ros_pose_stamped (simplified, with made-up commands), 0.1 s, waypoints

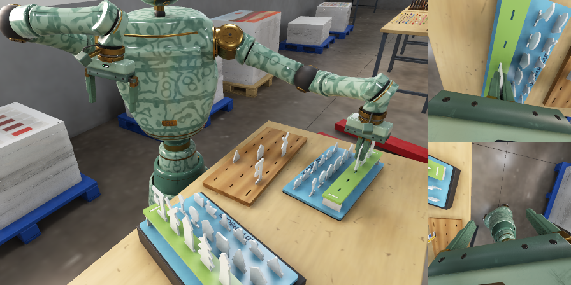R 438 -105 312, 2 -16 -99, -28 -95 15, 110. L 460 608 117, -1 -1 -100, -71 -70 1, 3. Base. Camera 1195 155 627, -86 1 -52, 3 100 -3
right_pose: {position: {x: 0.4382, y: -0.1052, z: 0.3118}, orientation: {x: 0.986, y: -0.142, z: 0.023, w: 0.079}}
right_gripper: {position: 0.1100}
left_pose: {position: {x: 0.4604, y: 0.6084, z: 0.1167}, orientation: {x: 0.922, y: -0.387, z: -0.002, w: 0.005}}
left_gripper: {position: 0.0034}
base: {forward: 0.0000, left: 0.0000, turn_left: 0.000}

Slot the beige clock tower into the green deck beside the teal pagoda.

right_pose: {position: {x: 0.4384, y: -0.1054, z: 0.3117}, orientation: {x: 0.986, y: -0.142, z: 0.023, w: 0.079}}
left_pose: {position: {x: 0.4615, y: 0.6080, z: 0.1155}, orientation: {x: 0.921, y: -0.389, z: -0.002, w: 0.003}}
left_gripper: {position: 0.0000}
base: {forward: -0.0003, left: -0.0005, turn_left: 0.000}
